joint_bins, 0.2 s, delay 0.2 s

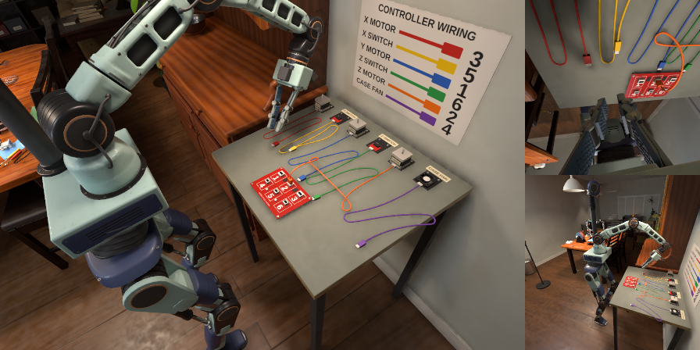R joints -11 62 -7 66 0 89 -10, 495 33 939, -58 -16 -80, 26 -96 0, 21. Torso joints 430. Base. Camera 116 -600 1507, 29 62 -73, 83 -54 -12

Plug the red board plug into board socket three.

128 128 128 128 128 128 128 39 128 132 151 120
